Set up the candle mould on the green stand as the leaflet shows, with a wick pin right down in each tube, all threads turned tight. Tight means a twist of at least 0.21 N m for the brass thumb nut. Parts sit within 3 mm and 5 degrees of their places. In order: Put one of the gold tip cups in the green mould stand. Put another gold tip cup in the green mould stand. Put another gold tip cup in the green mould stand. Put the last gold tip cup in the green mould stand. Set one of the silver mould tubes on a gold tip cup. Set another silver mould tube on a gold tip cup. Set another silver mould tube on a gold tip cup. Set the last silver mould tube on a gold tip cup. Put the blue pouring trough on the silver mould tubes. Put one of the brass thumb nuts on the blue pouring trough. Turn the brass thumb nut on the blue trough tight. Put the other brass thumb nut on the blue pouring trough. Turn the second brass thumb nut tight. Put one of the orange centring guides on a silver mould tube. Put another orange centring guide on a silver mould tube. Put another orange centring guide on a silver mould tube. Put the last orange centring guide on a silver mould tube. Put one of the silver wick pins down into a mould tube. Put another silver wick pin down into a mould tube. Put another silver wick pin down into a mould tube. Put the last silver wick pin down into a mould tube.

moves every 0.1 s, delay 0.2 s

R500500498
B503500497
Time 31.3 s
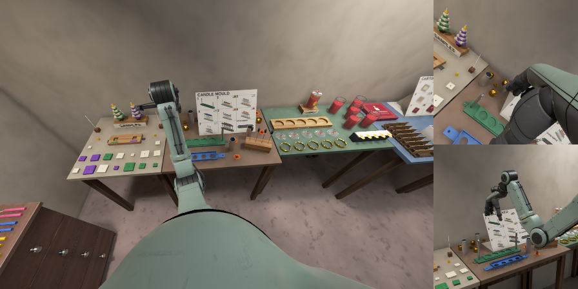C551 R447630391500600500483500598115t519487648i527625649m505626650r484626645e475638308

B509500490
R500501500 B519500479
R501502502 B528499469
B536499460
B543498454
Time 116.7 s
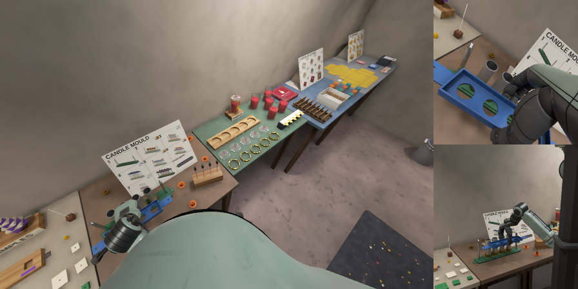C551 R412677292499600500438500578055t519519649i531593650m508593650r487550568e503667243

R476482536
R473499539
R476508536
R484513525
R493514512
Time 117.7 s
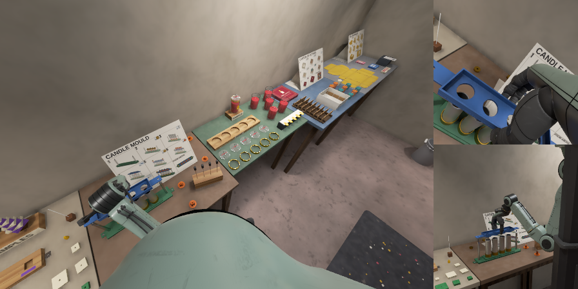C551 R397671314501600500438500579055t519519649i531593650m508593650r486552567e478664257

R501504500
R501509500499500501500
R501510500
R500508501
hold
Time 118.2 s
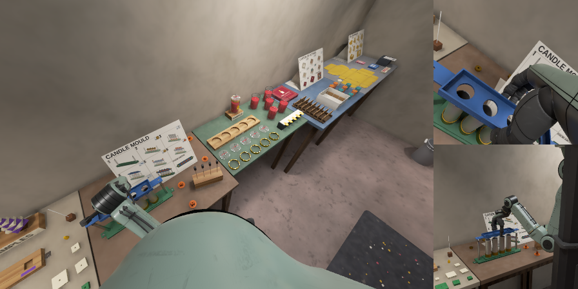C551 R398674314500600499438501579055t519519649i531593650m508593650r486552567e480665256

R500500500
hold
hold
R500503500
R500506500
R500506501
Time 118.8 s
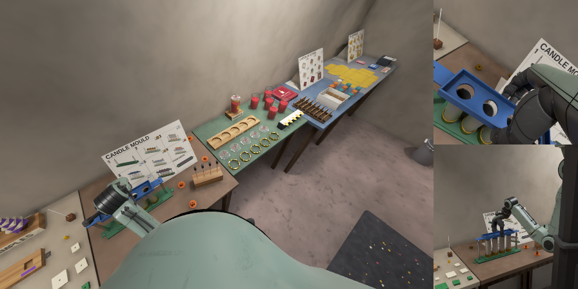C551 R398676314500600499438501579055t519519649i531592650m508592650r486552567e481665255

R500504501
R500502501
R501501500
R501501499
hold
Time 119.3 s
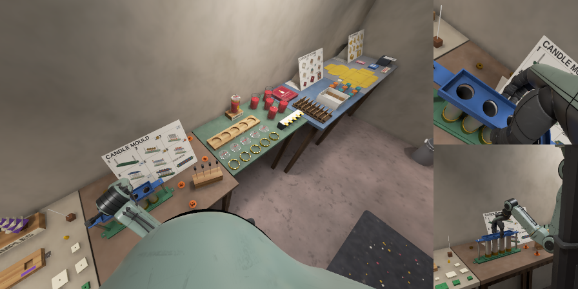C551 R398678314499600499438500579055t519519649i531592650m508592650r486552567e482665255

R499500499
R499500500
R499500501
R499501502
R500501501
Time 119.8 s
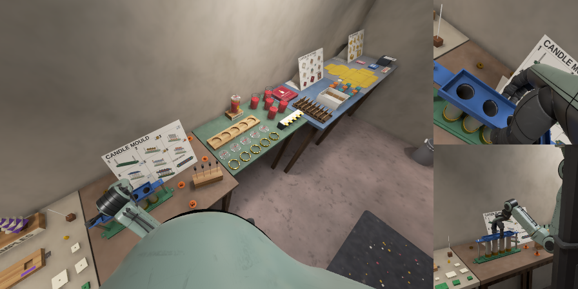C551 R397678314500600499438501579055t519519649i531592650m508592650r486552567e482665255

R501501500
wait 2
R500499500t501517498i500493499m499493498
Rt500506499i500497499m500497499
Rt500499500i500501500m501500500
Rm500501500
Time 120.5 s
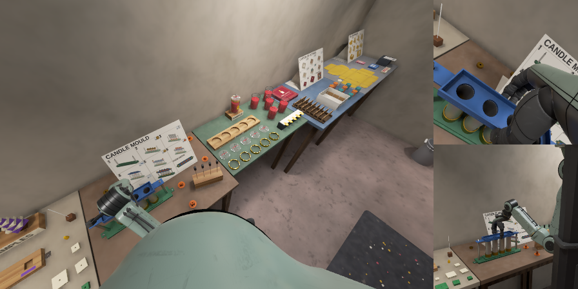C551 R398679314500600499438501579056t519518649i531593650m508593650r486552567e483665254

Ri500501500m500501500
Rt500499500i500501500m500501500
Rt500498500i500503500m500503500
Rt500494500i500506500m500506500r500499503
Rt500494500i500507500m500507500r501497507
Rt500497500r501497508
Rt501501500i500501500m500499500r501498509
R500495500t501506500i500495500m499494500r500499507
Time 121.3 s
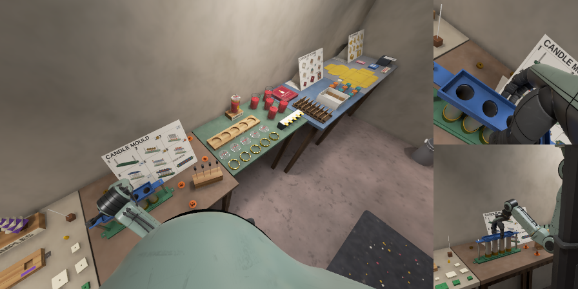C551 R397679314500600499438501579069t519511649i531599650m509599650r486551570e483665254

R500487500t500509500i500492500m499491500
R496483502t500511500i500489500m500489500
R488482505t500511500i500489500m500489500
R476484510t500510500i500494500m500494500
R464488515t500503500i500494500m500495500
